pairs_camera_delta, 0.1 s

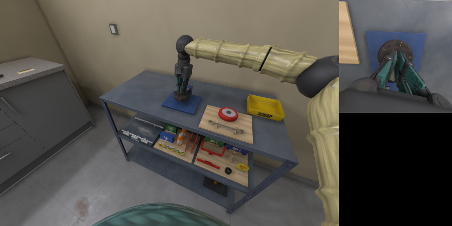R 74 -138 720, 0 77 64, -76 -41 50, 8. Camera 467, 0 -77 -64

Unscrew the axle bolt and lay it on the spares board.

position x=-1 y=-1 z=+0 rotation rx=+0.0 ry=-19.9 rz=-16.7 grip=-8
